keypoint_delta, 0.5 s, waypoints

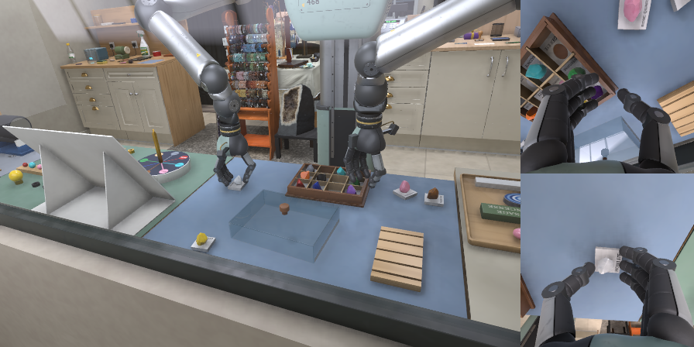R -116 477 922, -1 100 0, -98 -1 21, 36, tips 0 -28 145, 23 26 146, 0 26 146, -23 26 146. L 239 439 788, 0 100 1, 38 0 -92, 32, tips 0 25 145, 23 -21 146, 0 -25 147, -23 -21 146. Base. Camera 1310, -4 45 89, 100 9 0

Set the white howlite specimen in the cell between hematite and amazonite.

R500500500478499505522500495t500515498i500489499m500489499r500489499 L629498479455500495541500503t500501500i500498501m500501500r500497501 B500500500
